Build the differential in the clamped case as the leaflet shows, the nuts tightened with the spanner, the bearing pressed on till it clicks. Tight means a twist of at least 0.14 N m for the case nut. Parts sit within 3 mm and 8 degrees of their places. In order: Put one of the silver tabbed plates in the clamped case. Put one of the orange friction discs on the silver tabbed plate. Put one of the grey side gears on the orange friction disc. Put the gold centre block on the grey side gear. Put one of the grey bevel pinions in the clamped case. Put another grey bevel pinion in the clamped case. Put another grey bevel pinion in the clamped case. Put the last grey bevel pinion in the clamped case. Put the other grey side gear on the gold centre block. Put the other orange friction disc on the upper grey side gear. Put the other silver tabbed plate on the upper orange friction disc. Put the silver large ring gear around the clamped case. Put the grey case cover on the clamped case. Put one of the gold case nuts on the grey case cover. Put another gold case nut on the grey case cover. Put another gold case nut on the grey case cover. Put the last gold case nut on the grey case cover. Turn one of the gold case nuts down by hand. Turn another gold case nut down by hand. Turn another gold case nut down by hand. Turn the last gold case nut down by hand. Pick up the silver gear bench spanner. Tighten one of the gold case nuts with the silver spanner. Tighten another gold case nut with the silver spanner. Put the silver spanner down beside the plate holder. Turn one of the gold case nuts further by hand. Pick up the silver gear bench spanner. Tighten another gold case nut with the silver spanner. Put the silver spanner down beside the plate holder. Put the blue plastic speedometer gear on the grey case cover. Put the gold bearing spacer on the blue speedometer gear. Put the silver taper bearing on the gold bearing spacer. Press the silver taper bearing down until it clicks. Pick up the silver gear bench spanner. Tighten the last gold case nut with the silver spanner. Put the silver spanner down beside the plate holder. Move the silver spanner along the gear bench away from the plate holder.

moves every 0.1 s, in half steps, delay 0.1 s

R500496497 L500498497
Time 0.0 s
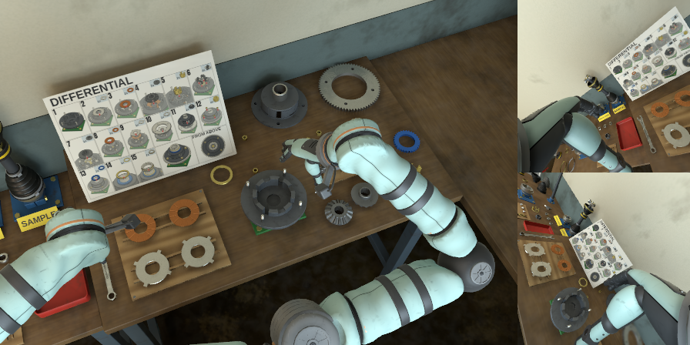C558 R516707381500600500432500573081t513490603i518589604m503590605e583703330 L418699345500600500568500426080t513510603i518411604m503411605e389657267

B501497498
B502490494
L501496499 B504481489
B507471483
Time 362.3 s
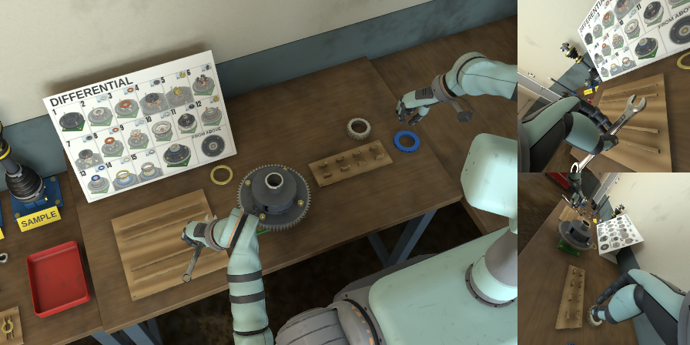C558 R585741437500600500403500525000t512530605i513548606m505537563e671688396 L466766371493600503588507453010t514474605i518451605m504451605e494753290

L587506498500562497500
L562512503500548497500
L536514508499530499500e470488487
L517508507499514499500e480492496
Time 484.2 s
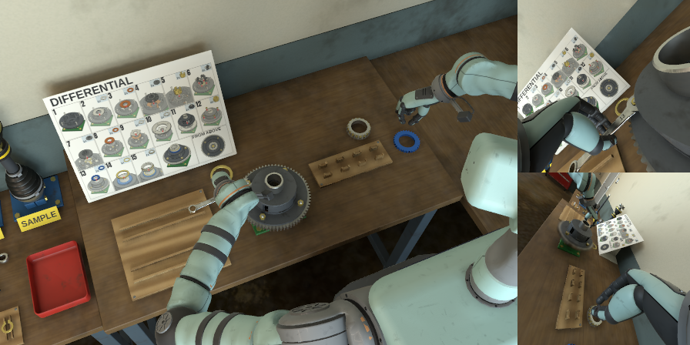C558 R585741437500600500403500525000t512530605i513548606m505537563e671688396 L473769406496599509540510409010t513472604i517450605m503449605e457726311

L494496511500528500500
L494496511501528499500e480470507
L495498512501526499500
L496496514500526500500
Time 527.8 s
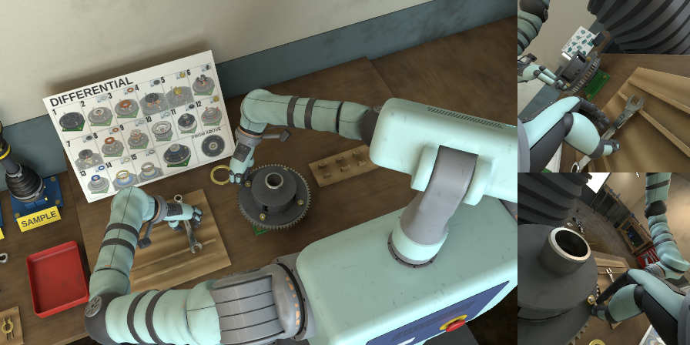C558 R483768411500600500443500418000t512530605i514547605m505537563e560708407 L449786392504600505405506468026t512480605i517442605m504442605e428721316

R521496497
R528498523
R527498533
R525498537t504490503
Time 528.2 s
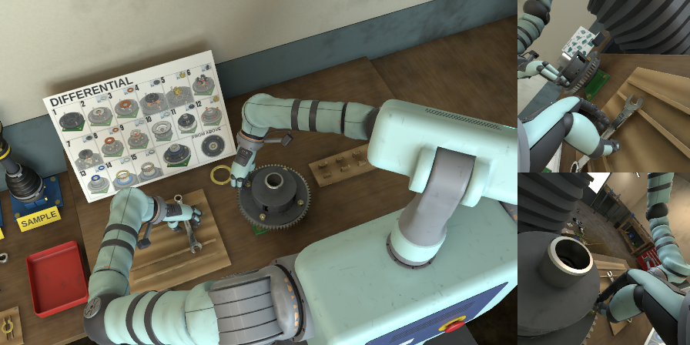C558 R486768414500600500443500418000t509539601i514549605m505537563e563708409 L448786392505600505406506468026t512480605i517442605m504442605e428721316

R521500532t505488504
R503500519
R483498499t500499500i501490498
R476496465t499502500i501491498
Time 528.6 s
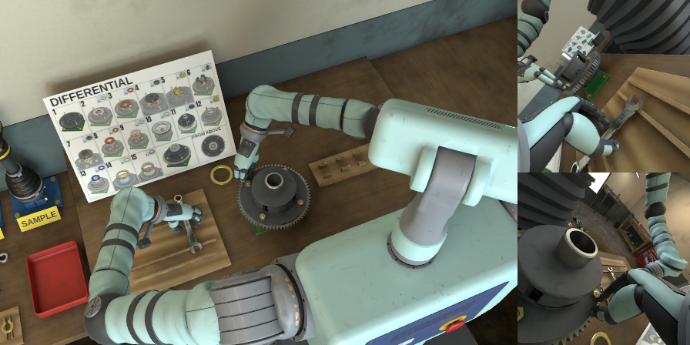C558 R486769417500600499443499418002t514528605i513549606m505537563e560707407 L449786392504600505405506468026t512480605i517442605m504442605e428721316

R482496441i500498500
R502496463i500501500
R520498495e520500514
R523498514
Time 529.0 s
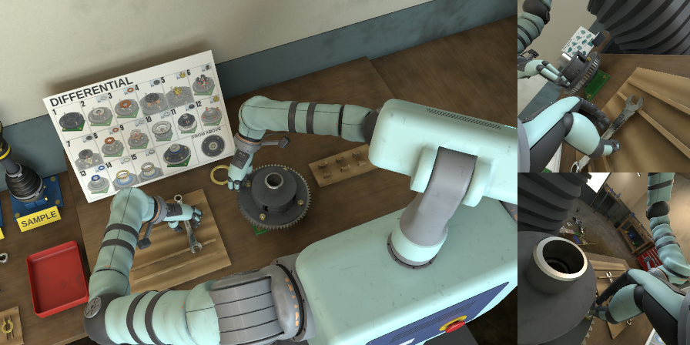C558 R485768410500600500443500418000t509534603i514547605m505537563e563708408 L448786392504600505406506468026t512480605i517442605m504442605e428721316

R517498519t505496501
R503498521t505492502
R491498516t505489503
R485498489t506489503
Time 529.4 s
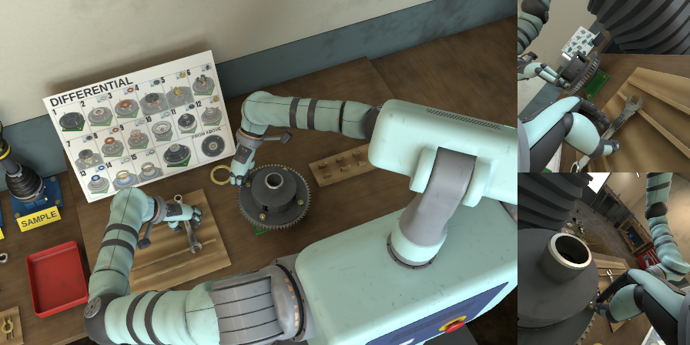C558 R484768414500600499443500418000t512532604i514548605m505537563e559707407 L449786392504600505405506468026t512480605i517442605m504442605e428721316

R482496465t503494501
R489496470t500499500
Rt499502500
Rt498503500
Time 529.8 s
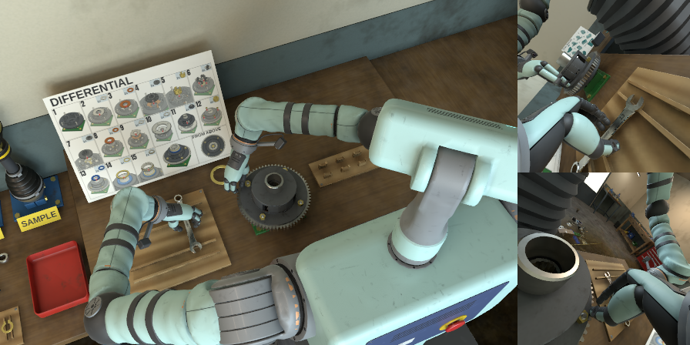C558 R481768409500600500443500418002t514528605i514548605m505537563e558707406 L449786392504600505405506468026t512480605i517442605m504442605e428721316

hold
hold
hold
hold
R500482500
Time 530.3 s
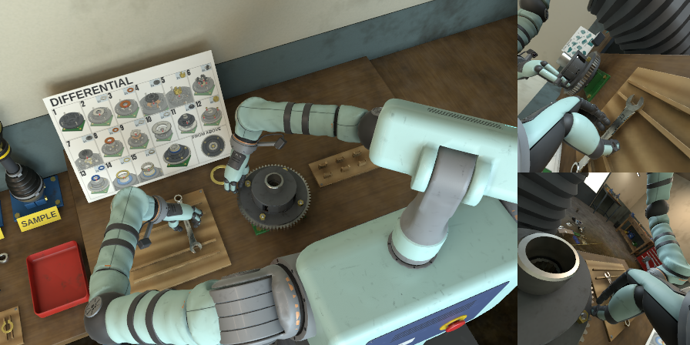C558 R481768409500600500443500418000t513530605i514548605m505537563e558707406 L449786392504600505405506468026t512480605i517442605m504442605e428721316

R501468504
R515458519500506500500
R529454536500512500500
R546456548500518500500
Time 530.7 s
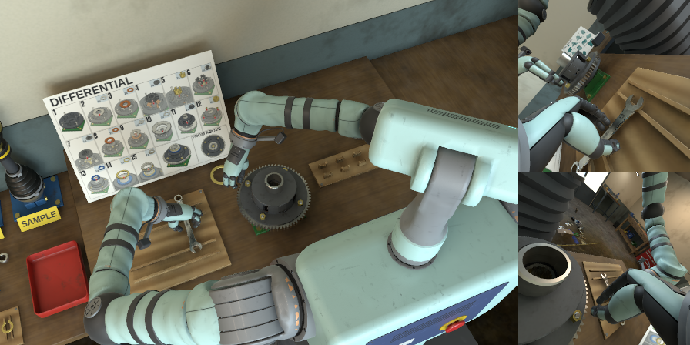C558 R483762412500600500441500419000t513530605i514548605m505537563e563704411 L449786392504600505406506468026t512480605i517442605m504442605e428721316

R561460553500524500500
R578464551500532500500e599486548
R590470546499536501500e612486542
R595476541499536501500
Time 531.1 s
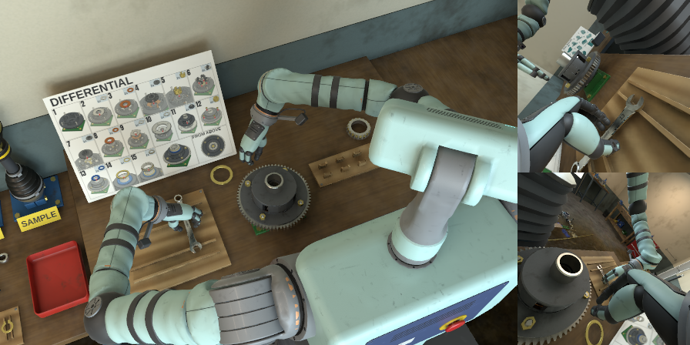C558 R497754424500600500425500433000t513530605i514548605m505537563e585701421 L449786392504600505405506468026t512480605i517442605m504442605e428721316

R600484537500534500500
R602496530500530500500
R605504524497528500500
R605508521497526500500
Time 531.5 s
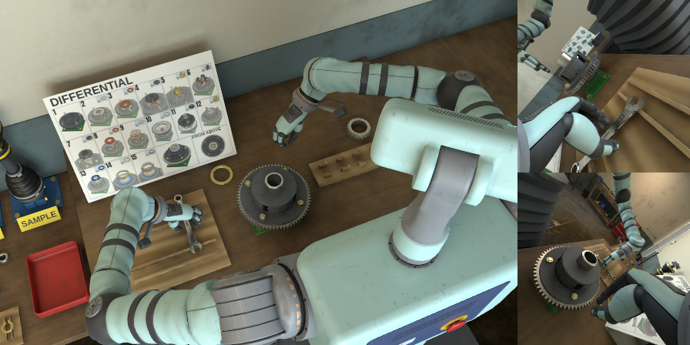C558 R518752432499600501411500454000t513530605i514548605m505537563e610701422 L449786392504600505405506468026t512480605i517442605m503442605e428721316

R605508521500524500500
R605506521500524500500 L500496500499498499500
R605508521500524500500
R605508521500524500500 L501498501496500498500
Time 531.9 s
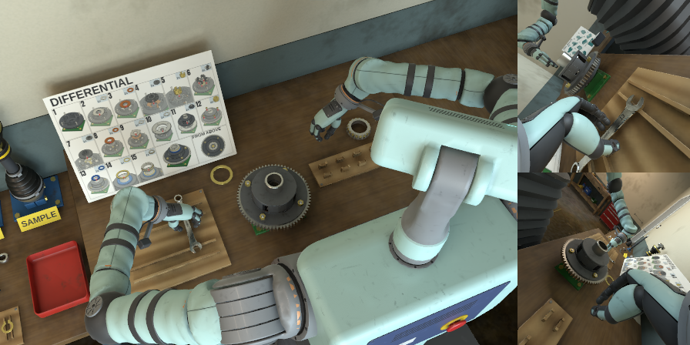C558 R541754437499600500404499472000t513530605i514548605m505537563e632699417 L449786392505600505406506467026t512480605i517442605m504442605e428721316

R604508520499524501500 L501498501496500498500
R602508521497524500500e573474462 L500496500496498498500
R604506523499526499500 L500496500496498498500
R605506521500526500500 L500500500496500498500
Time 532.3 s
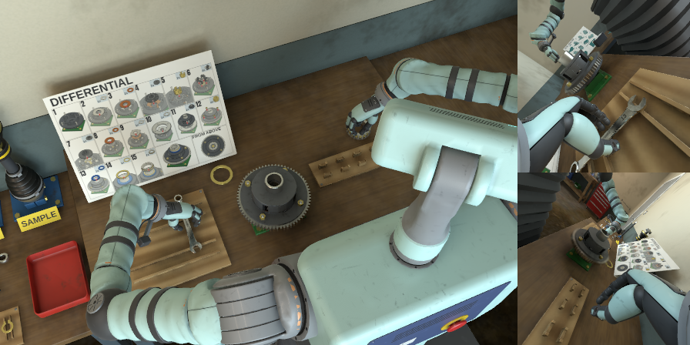C558 R564756442498600500400498491000t513530605i514548605m505537563e649694408 L449786393506600502406507466026t512480605i517442605m504442605e428721318

R604506520500524500500 L500502500
R601508520500524500500 L500504497
R592506519500522500500 L500504497
R571504514500516500500
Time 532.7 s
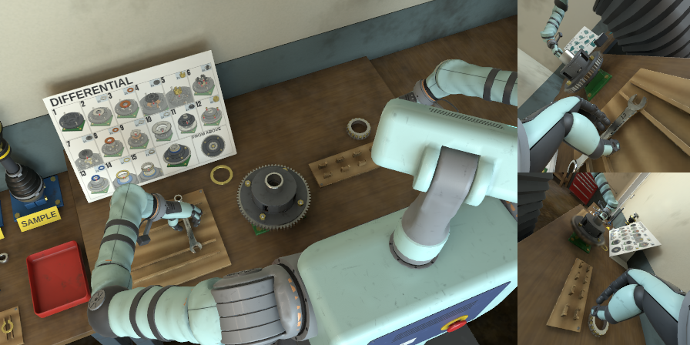C558 R586758446498600500400498510000t513530605i514548605m505537563e660689398 L449787393507600500406507466025t512480605i517442605m504442605e428721319

R545502508500512500500
R520500504 L500502500499498499500
Lt501500500
L500502497
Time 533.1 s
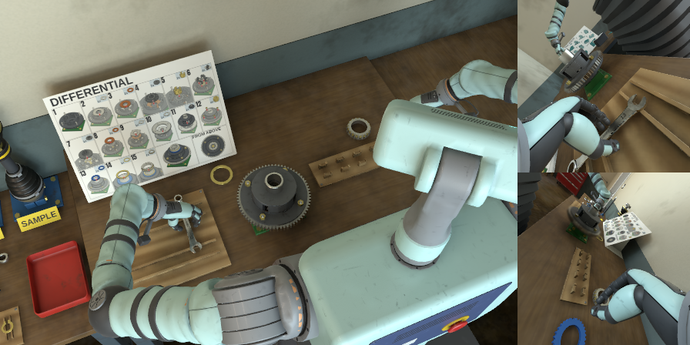C558 R595759448498600500401498517000t513530605i514548605m505537563e662688395 L449787393507600500406507465026t513480605i517442605m504442605e428721320

hold
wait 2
R499496499
R497496497
hold
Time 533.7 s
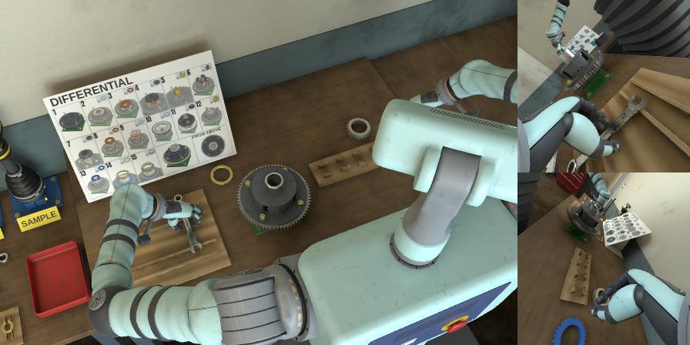C558 R595759448498600500401498517000t513530605i514548605m505537563e662688396 L449787393507600500406506465026t513480604i517442605m504442605e428721319

hold
hold
L500498497
L502494496
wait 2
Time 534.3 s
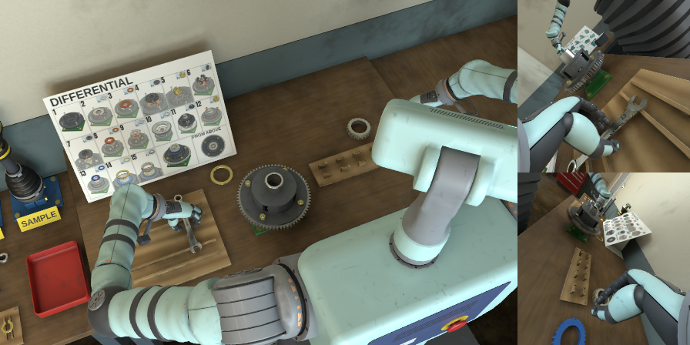C558 R595759448498600500401498517000t513530605i514548605m505537563e662688396 L449786393507600500406507465026t513480604i517442605m504442605e428721319

hold
Lt500495500i500505500m500505500
Lt500490500
Lt500495500i500505500m500505500
Lt500496500i500506500m500505500
Lt500498500i500504500m500503500
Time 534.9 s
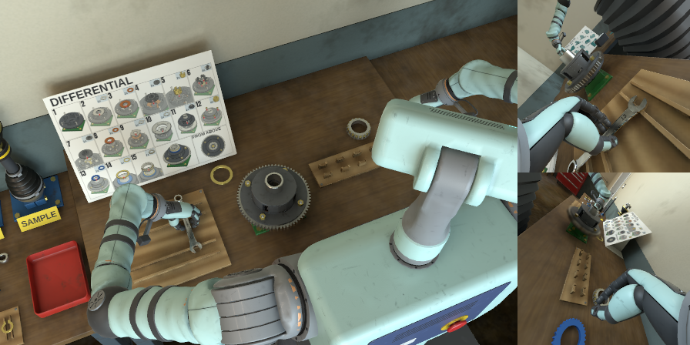C558 R595759448498600500401498517000t513530605i514548605m505537563e662688395 L449786393507600500406507465014t513473605i517447605m504447605e428721319

Lt500496499i500503499m500501499
Lt500491497i500504498m500501499
hold
Li500505499m500503499
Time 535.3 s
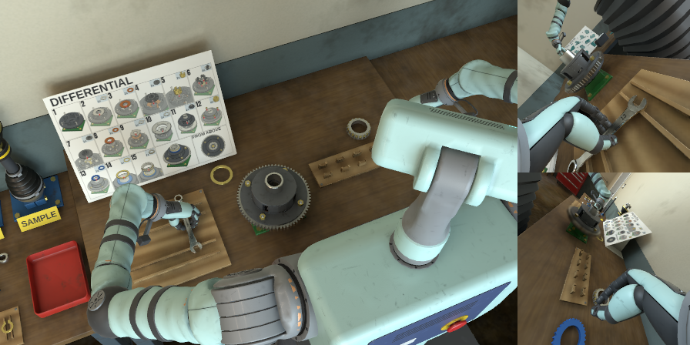C558 R595759448498600500401498517000t513530605i514548605m505537563e662688395 L449786393507600500406507465010t513471604i518449605m504448605e428721319

hold
hold
L499488499i500505498
L499480499
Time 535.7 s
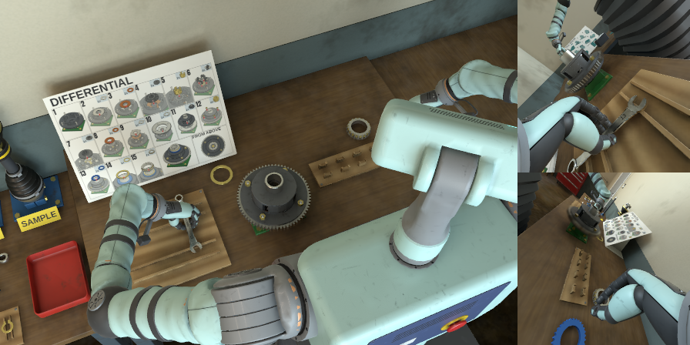C558 R595759448498600500401498517000t513530605i514548605m505537563e662688395 L449786393507600500406507465010t513471604i518449606m503448605e428721319

L500478497
L500480497
hold
L500494500
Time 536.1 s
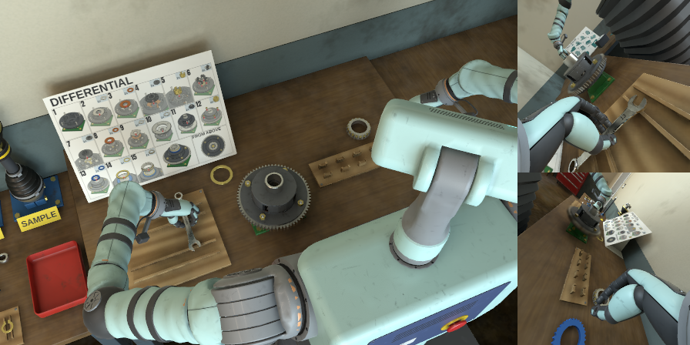C558 R595759448498600500401498517000t513530605i514548605m505537563e662688395 L449782393507600500406507466010t513471604i518449605m503449605e427719318

hold
hold
hold
L501490504501492501500
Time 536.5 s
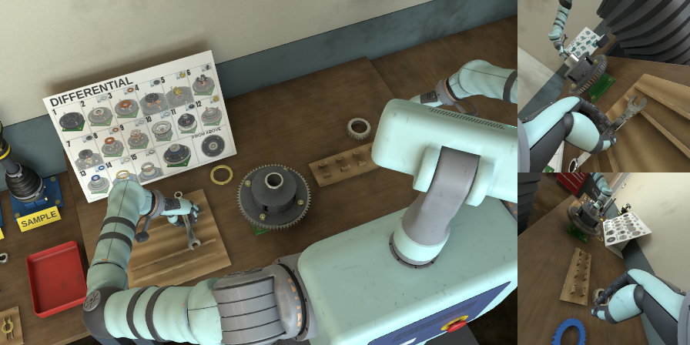C558 R595759448498600500401498517000t513530605i514548605m505537563e662688396 L449782393507600500406507465010t513471604i518449605m503449605e427719318

L501482513501480501500t502493498
L499472525503462500500
L497464535504446499500
L498460540504440499500
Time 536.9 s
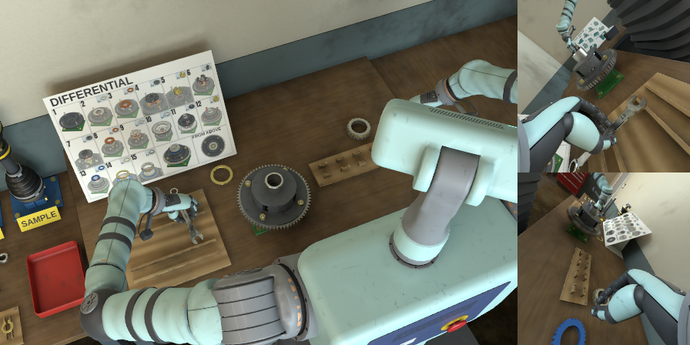C558 R595759448498600500401498517000t513530605i514548605m505537563e662688395 L448778397507600502416507446010t514472604i518449605m503449605e425717315

L499460538504438502500
L507468532504444502500
L514476522503450500500
L522484510501454499500
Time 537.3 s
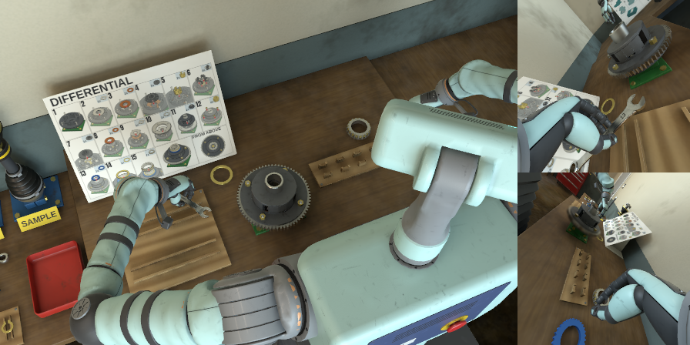C558 R595759448498600500401498517000t513530605i514548605m505537563e662688396 L449771405504600507446508416010t514472604i518449605m503449605e423714313

L528490502501458499500
L530492500500460500500
L530492500500460500500
L531492502501458501500
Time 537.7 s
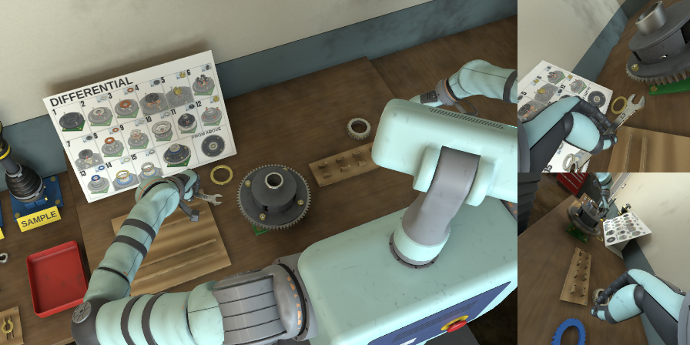C558 R595759448498600500401498517000t513530605i514548605m505537563e662688396 L455769407502600508475508403010t514472604i518449605m503449605e426719312

L531492502501458501500
L530492500500460500500
L527494500500464500500
L524496503500476500500
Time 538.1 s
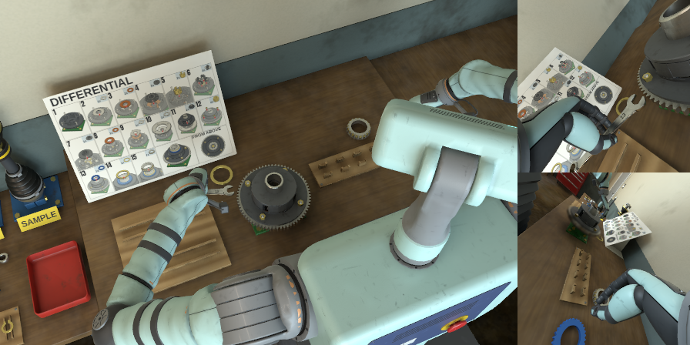C558 R595759448498600500401498517000t513530605i514548605m505537563e662688396 L461768407499600508505508401010t514472604i518449605m503449605e433729313

L520498504500490500500
L517500504t499493498
L513500502
L507498502
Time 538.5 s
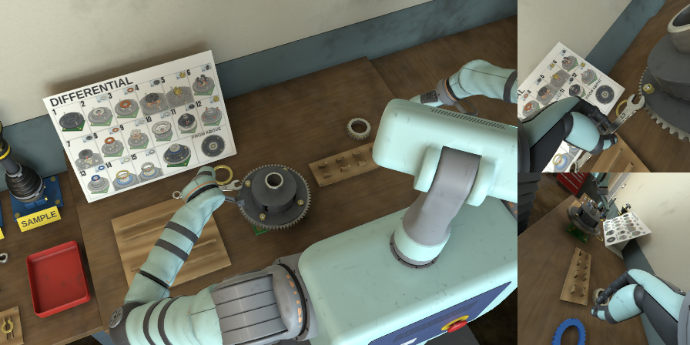C558 R595759448498600500401498517000t513530605i514548605m505537563e662688396 L465769409498600508513508401010t513472604i518449605m503449605e436732315

hold
hold
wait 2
R499496499 L504500499
L507502502500502500500
